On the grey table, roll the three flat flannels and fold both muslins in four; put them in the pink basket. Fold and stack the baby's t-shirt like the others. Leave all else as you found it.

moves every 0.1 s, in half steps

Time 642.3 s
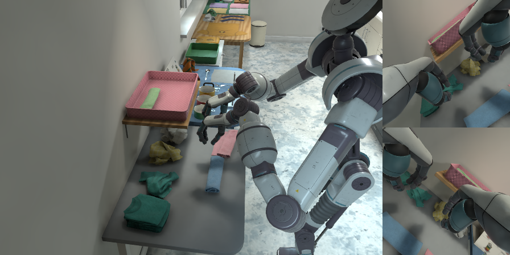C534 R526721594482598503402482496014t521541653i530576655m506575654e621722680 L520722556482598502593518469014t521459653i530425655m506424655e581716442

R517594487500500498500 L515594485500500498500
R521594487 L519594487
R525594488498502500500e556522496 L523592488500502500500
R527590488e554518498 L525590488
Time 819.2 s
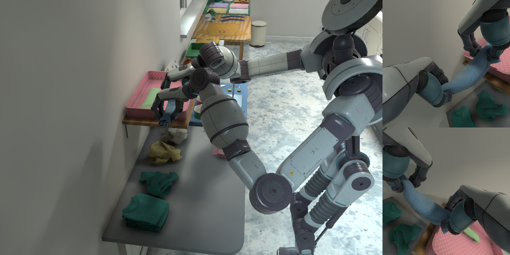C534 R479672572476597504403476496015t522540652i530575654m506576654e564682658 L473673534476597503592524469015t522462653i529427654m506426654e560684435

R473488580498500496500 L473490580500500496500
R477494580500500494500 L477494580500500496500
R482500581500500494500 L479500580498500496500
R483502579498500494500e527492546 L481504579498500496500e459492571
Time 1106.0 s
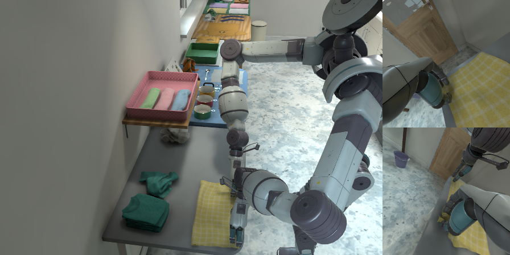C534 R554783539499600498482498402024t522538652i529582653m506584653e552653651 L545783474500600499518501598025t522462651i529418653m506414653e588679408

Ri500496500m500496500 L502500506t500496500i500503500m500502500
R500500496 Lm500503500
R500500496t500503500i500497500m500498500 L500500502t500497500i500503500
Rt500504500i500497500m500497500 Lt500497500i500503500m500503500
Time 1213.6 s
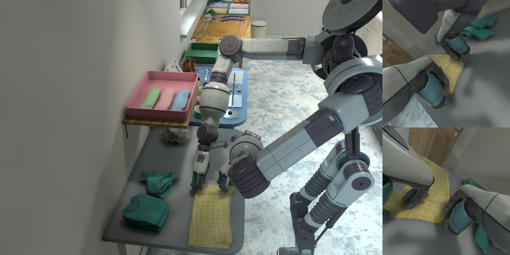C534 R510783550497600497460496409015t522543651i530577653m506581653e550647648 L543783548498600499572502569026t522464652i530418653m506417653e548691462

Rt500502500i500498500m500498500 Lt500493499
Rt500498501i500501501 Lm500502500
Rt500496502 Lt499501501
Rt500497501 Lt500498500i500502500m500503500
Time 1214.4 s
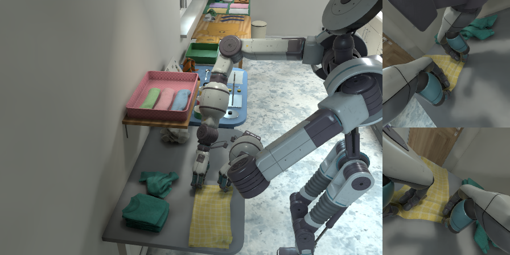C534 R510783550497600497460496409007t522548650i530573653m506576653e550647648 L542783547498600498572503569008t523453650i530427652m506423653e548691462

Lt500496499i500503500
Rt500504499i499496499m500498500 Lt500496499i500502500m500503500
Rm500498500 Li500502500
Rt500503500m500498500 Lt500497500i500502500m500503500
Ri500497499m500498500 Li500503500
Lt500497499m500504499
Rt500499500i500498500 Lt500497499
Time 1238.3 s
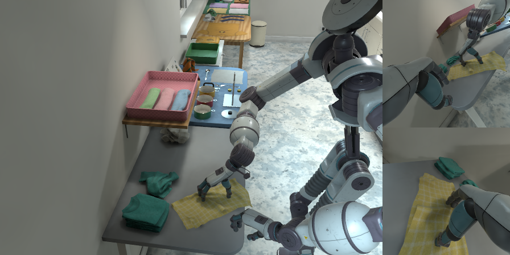C534 R527783529499600499400499491102t521496653i530618655m506619654e582717645 L550757458474593527573537443035t521470653i529415655m506414654e648637383

R498502504502524502500
R498502502502524500500
R498502502500524500500t500501500i500499500m500499500
R498502500500524500500
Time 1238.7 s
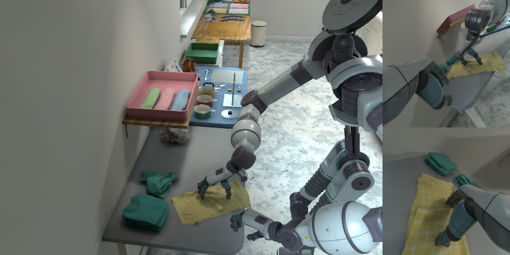C534 R527783529499600499400499508100t521497653i530617655m506618654e584720640 L550757458474593527573537443035t521470653i529415655m506414654e648637383

R498502500502518500500m500499500
R500502498502508500500i500499500
R500502500m500498500
Rt501501500
hold
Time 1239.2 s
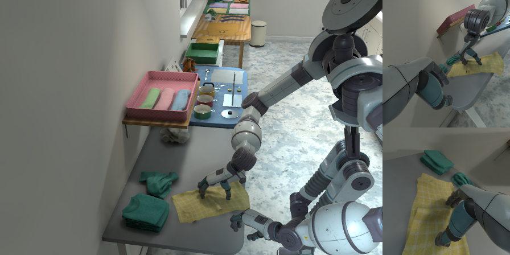C534 R527783529499600500401499514098t521498653i530616654m506616654e585722638 L550757458474593527573537443035t521470653i529415655m506414654e648637383

Ri500499500
Rt500502500
R498504500500500498500
R498504502500502496500i500499500m499498500e496496500
R498504506500508496500e498500498
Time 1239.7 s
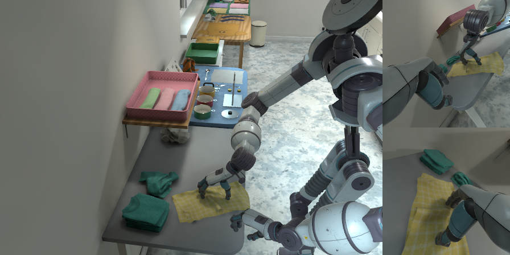C534 R527783529500600500401500515096t521499653i530615654m506616654e584722638 L550757458474593527573537443035t521470653i529415655m506414654e648637383

R501506508500516496500t500502500i500499500
R503506508498520498500i500499500m500498501
R505506508500520498500i500498500
R505506510500520498500t500501500m500498501
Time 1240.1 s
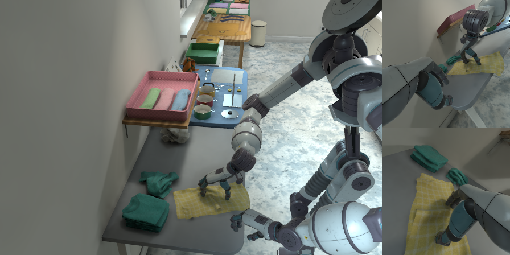C534 R527783531500600500404500528093t521501653i530613654m506614654e586724636 L550757458474593527573537443035t521470653i529415655m506414654e648637383

R503506510500522498500
R503506510500522498500t500501500i500499500m499498500e507508485
R505506510500520496500t500501500
R505506510500520496500t500501500i500499500
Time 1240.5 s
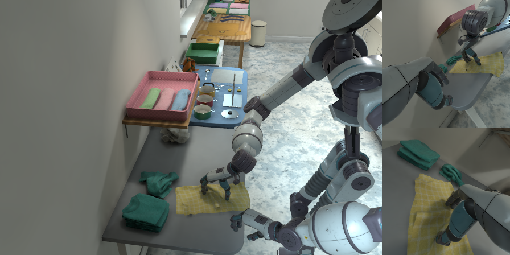C534 R528783533500600499409500541090t521502653i530612654m506613653e587726633 L550757458474593527573537443035t521470653i529415655m506414654e648637383

R505506508500520498500t500502500i500499500m500498501
R505506508500522498500
R507506508500522498500i500498500
R507506508500520498500t500501500
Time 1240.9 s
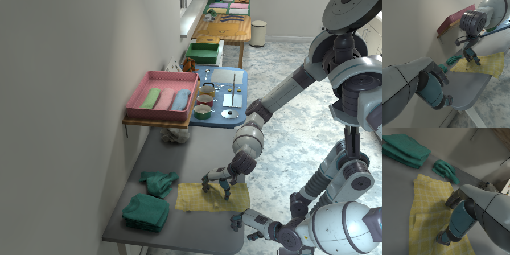C534 R529783534500600499416500554087t521503653i530611654m507612654e589728629 L550757458474593527573537443035t521470653i529415655m506414654e648637383

R507506508500520498500m499498500
R507506508500522496500t500501500i500499500e507510481
R506506506500520496500t500502500e505508484
R504506502500512498500i500499500m499498501
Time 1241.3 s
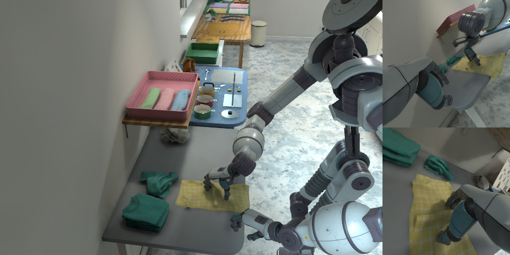C534 R530783535500600500424500565085t521505653i530610654m506610653e591730626 L550757458474593527573537443035t521470653i529415655m506414654e648637383

R502506502
Ri500498500
Rt501501500
hold
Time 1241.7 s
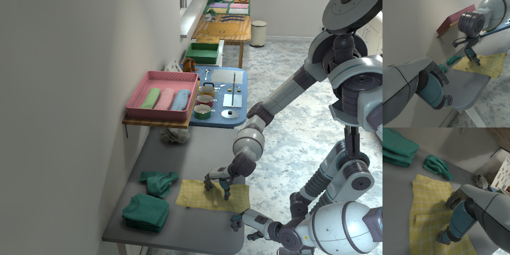C534 R530783535500600500424500565083t521505653i530608654m506609654e591730626 L550757458474593527573537443035t521470653i529415655m506414654e648637383

Rt500502500m500498500
Ri500499500
Rm500498501
hold
Rm500498501
R500500500t500505500i500497500m500497500 L503504508502498502500t500503500i500496500m500497500
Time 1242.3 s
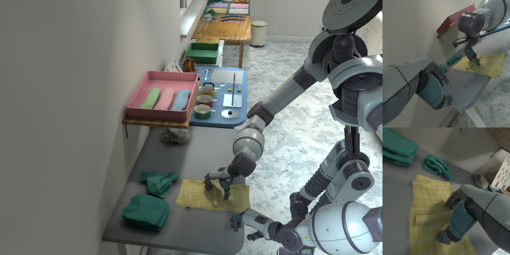C534 R530783536500600500424500566082t521506653i530608654m506609654e591730626 L550757458474593527573537443035t521470653i529415655m506414654e648637383

R500486500t501510500i500494500m500495500 L512510525502496506500e506522502
R502474500t501515500i500490500m500493500 L519516541505496508500e502524500
R504466502t501515500i500489500m500493500 L521518545505496510500e486522501
R514474505500496502500t500512500i500490500m500492500 L521520543505494510500e470512500
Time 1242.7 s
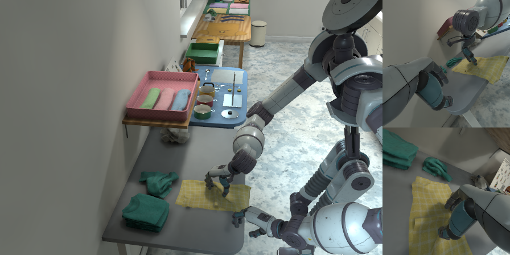C534 R530778536500600499425501566058t522521653i530597654m506601654e590730626 L553759465469590529573542446042t521473653i530411655m506411654e648641383

R524480506505488510500t500510499i500491499m500492499 L519522539505494510500e452506501
R535488510507480516500t499496500i500500501m499499500 L521522537503496508500e444502504
R541492511507478518500t499497501i500499501m499499501 L518522535503496508500e436504504
R537496511505482514500t499499501i500498501m500496501 L516516527503496508500e444504504
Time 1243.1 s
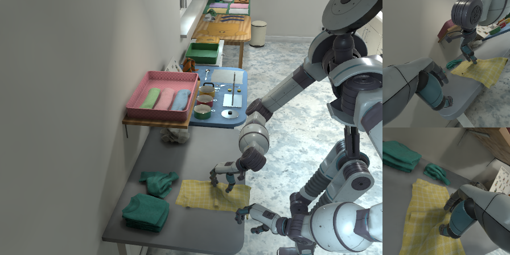C534 R536775538491600503418491556050t522524653i530592655m506597654e591728633 L556763473462588529572548450042t521473653i530411655m506411654e637642383

R522500504503490508500 L509510513
Rm500495500
hold
R506500502500498502500m500498500 L502502504500500502500
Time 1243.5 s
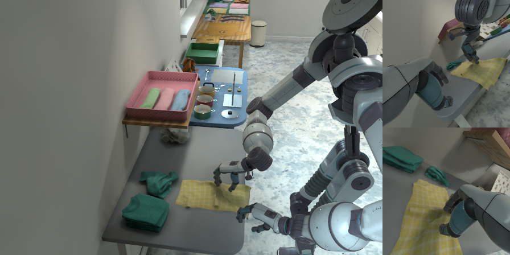C534 R539775538487599504416487552043t521526654i530589655m506590655e591728635 L557764474460587530571550451042t521473653i530411655m506411654e633642384

R522498506505490510500 L509510515502498504500
R539498511507482516500 L516518527504496506500
R545498515507478518500 L518522531505494508500
R545496517507476518500e501486542 L518522531505494510500e437530514
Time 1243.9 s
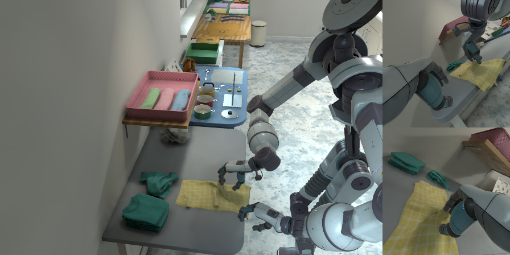C534 R545774540477597505413477543042t521526654i530589655m506589655e593727641 L560767479456584531571554454042t521473653i530411655m506411654e624645385

R545496515507476518500e499484538 L518522531505496510500e447536516
R545498513507476518500e500484534 L520524533505496510500e451544517
R547500513507478518500e504488532 L521524537505496510500e453548519
R545496515509478519500e502486530 L518522533505494510500e463548519
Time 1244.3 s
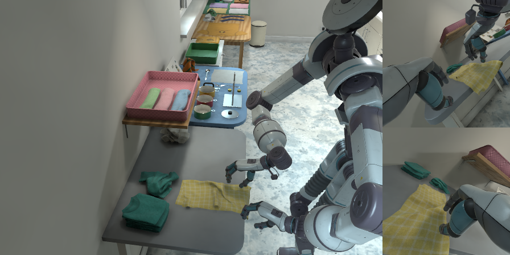C534 R553773543464593506411464526042t521526654i530589655m506589655e593724648 L563771485449580532568560458042t521473653i530411655m506411654e614653389

R545498515509478517500e506490532 L518522533505494508500e471552518
R545500515507478518500e523500537 L518522531505494508500e477552518
R545504513507478518500e541512539 L516522531505496508500e481554519
R545508513507478520500e551518541 L514522531505496510500e487556519
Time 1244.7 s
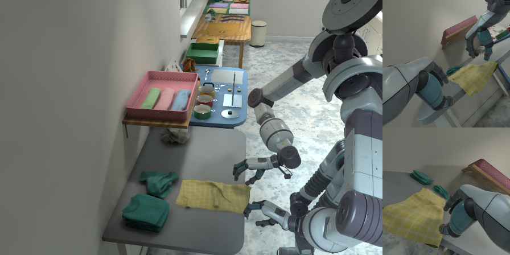C534 R562773546451587504413451510042t521526654i530589655m506589655e597724655 L566776491444576533566565463042t521473653i530411655m506411654e609663392

R543514509503480520500e557520536 L512522531503496510500e493554519
R541522507499482520500e564524534 L512522529503496508500e495552518
R540528505500484522500e562520528 L508520528505496508500e491548521
R540534503500484522500e543514519 L508522528505496508500
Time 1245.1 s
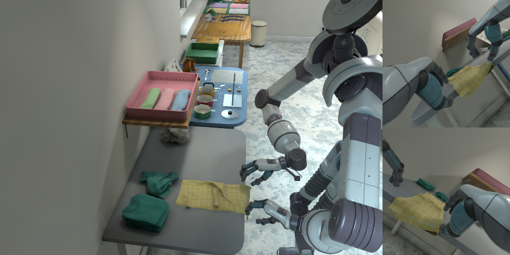C534 R570776547439579498421439498042t521526654i530589655m506589655e609728661 L568780497438572533563570466042t521473653i530411655m506411654e607674396

R534536502500484522500 L504524528505496508500
R526540500497484520500 L504528528502498506500
R514540499497486516500 L500528526502498506500
R504544498499490514500e500504494 L502530524502498506500
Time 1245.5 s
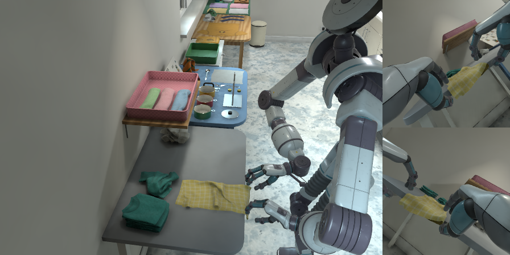C534 R575783547429570491431428491042t521526654i530589655m506589655e612729663 L569785503434568533560574469042t521473653i530411655m506411654e604684401

R494546496499492512500e495506488 L500534522502496506500
R492542497499494510500e495506488 L497532520502498506500
R492526499498496504500 L497518512502498504500
hold
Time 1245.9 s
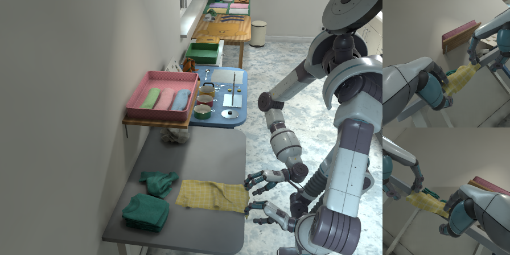C534 R574790546424564487437423489043t521526654i530589655m506590654e612731661 L568790507431564534558577472041t521473653i530411655m506412654e602692407

hold
Ri500500499 Lm500499501
Rm500498500
hold
L498502500
Rm500497500
L496502500
Lm500498500
hold
Rt500499499 Lt500501500m500497501
R494502498t500496500i500504501m500502500 L494502502t500505500i500496500m500493501
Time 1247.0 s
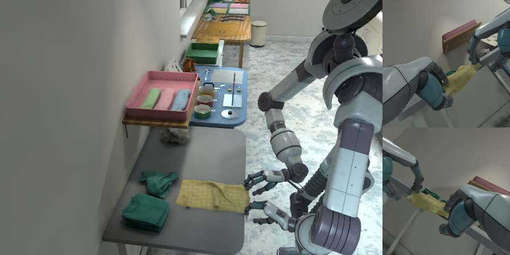C534 R574790546424564486437423489043t521526653i530590654m506590655e612730661 L568790507431564534558577472042t521473653i530411655m506411654e602692407

R488498495t500492500i500509500m500506499 L490504507t500508500i500492500m500488501
R483494493t500490500i499513500m500511499 L485506511t500510500i500490500m500483501
R481492491t500501500i500501500m500504500 L481506515t500511500i500490500m500478502
R483496493t500501500i500498500 L477504516i500493500m500474503
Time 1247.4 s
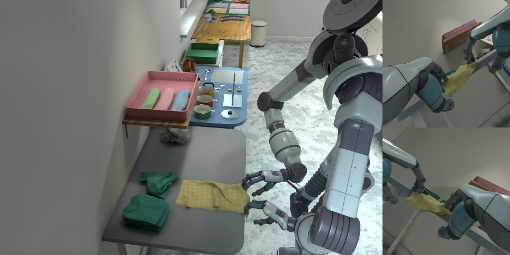C534 R572789545425564487437423488060t521518653i529600655m506599654e611730660 L568791508430564533558577473059t521484653i530400655m506410650e602693407

R484498497t500498500i501500500m500501500 L471504514m500474503
R484500499t500494500i500504500m500504500 L469506512m500482502
R486502499 L480502505m500505500
R488500497 L486500505m500510500
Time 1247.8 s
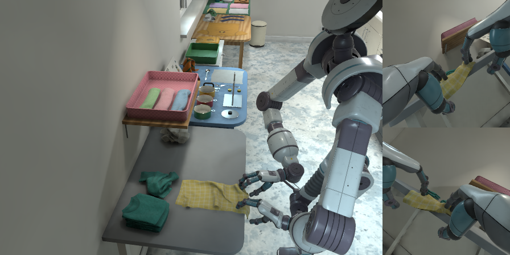C534 R568789545425565487436424489064t521516653i530601655m506601654e610730660 L562792510431564534558577472077t521488653i530396655m506386654e600694409

R488500495 L486498505m500509500
R486500497e490496495 L486500505e488498505
R486500497e488496495 L484500507m500502500
R484498497e490496497 L482502507
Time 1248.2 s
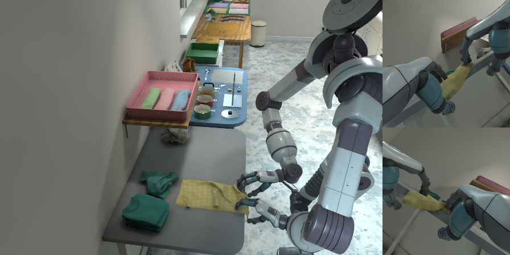C534 R566789544425564487437424489065t521515653i530601655m506601654e608729659 L560791511431564534558577472072t521488653i530396655m506395654e598694409

R486500497500500500500e494498496 L482500507
R486500499 L484498505
R486500499t500502500i500499500 L486500507t500499500
R490498499t500505500i500496500m500496500 L492498505t500495500i500504500m500504500
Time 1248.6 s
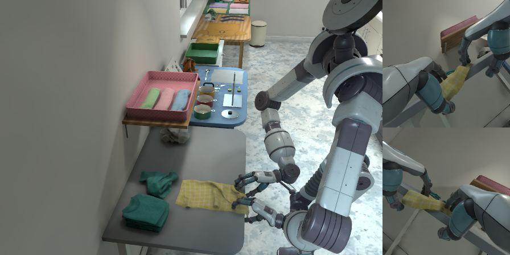C534 R563789543425564487437424489065t521515653i530601655m506601654e607729659 L556791513431564534558577472072t521488653i530396655m506396654e597694410

R498494500i500495500m500495500 L502492500i500505500m500505500
R504492500t501500500i500499500m500499500 L512488495t500495500i500505500m500505500
R506492502t500504500i500498500m500499500 L516486495t500496500i500505500m500505500
R506494500t500501500m500498500 L512490497t500499500i500501500m499500500
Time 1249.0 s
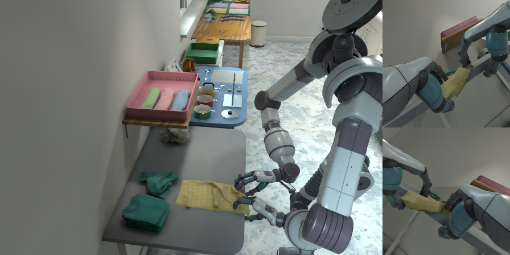C534 R563787543425564487437424489058t522519653i530597655m506598654e607728659 L558789512431564533558577472060t521482653i530402655m506402654e598693409

Rt500504500i500497500m500498500 Lt500494500i500504500m500502500
Rt500499500i500499500 Lt500499500i500501500m500502500
Rt500499500 Lt500498500i500502500m500501500
Lt500501500i501500500m500501500
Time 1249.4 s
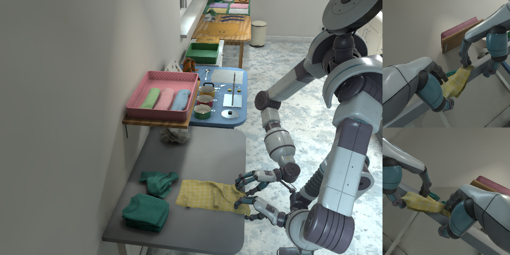C534 R563787543425564487437424489055t521520653i530595655m506596654e607728659 L558789512431564534558577472055t521480653i530405655m506403654e598692409

Rt500498500i500502500m500501500 Lt500502500i500498500m500499500
R504500500t500498500i500503500m500502500 L498502500t500506500i500494500m500495500
R506498500t500498500 L494506502t500508500i500492500m500492500
R510498499 L492508503
R510498499t500499500i500501500m500501500 L492506505
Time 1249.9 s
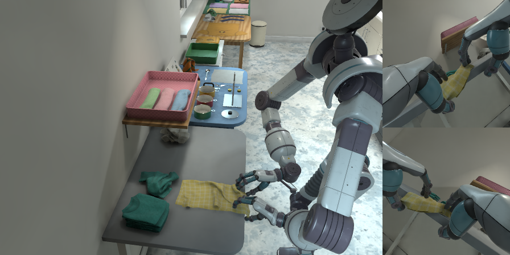C534 R564787543425564487437424489059t521518653i530598655m506598654e607729659 L557790512431564534558577472070t521487653i530397655m506397654e598693409

R508500499t500496500i500504500m500504500 L497504508
R504500500t500495500i500505500m500505500 L499502512i500499500
R504500500 L501500514
R504500500 L501500516
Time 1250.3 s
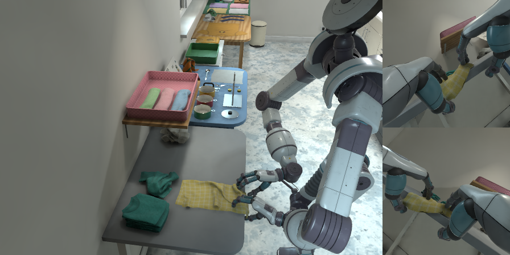C534 R566787543425564487437424489068t521514653i530602655m506603654e608729659 L557790515431564534558577472072t521488653i530396655m506396654e597694410

R504500500 L503500516
R504500500e496498496 L501500516
R504500500 L501500516
R502500498 L501498516t500498500i500501500m500501500
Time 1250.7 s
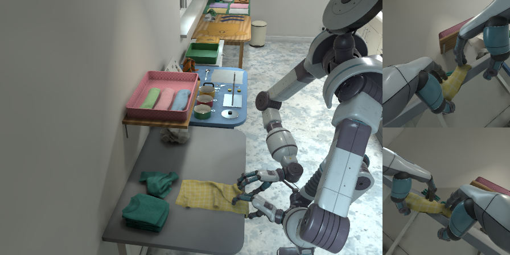C534 R566787543425564487437423489069t521514653i530603655m506603654e608729659 L557790518431564534558577472072t521488653i530396655m506396654e597696412

R502502500 L505494510t500494500i500504500m500505500e492500505
R502500500 L504488502
L504486498t500495500i500505500m500505500
L506486498t500496500i500505500m500505500
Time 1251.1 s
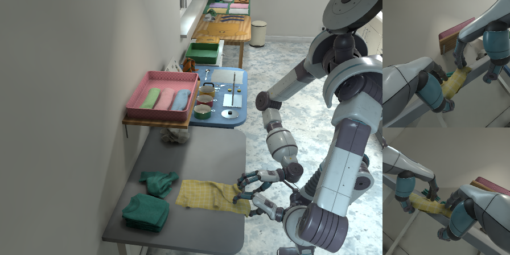C534 R567787543425564487437424489069t521514653i530603655m506603654e608729659 L558788519431564533558577472062t521483653i530400655m506401654e596695412

L506486500t500498500i500501500m500501500
L506486498t500493500i500504500m500502500
L508488497t500499500i500503500m500502500
L510490495t500497500i500506500m500506500
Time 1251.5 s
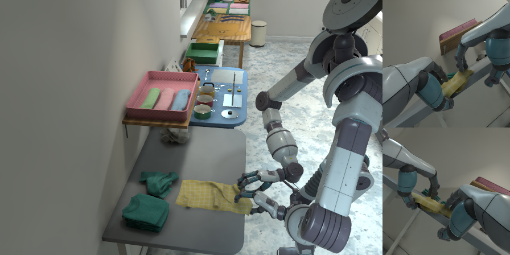C534 R567787543425564487437424489069t521514653i530603655m506603654e608729659 L559785518431564533558577472053t521478653i530405655m506404654e597694410

L512492495t500497500i500506500m500508500
L510492495i500506500m500505500
L510492497t500496500i500506500m500505500
L510492497t500496500
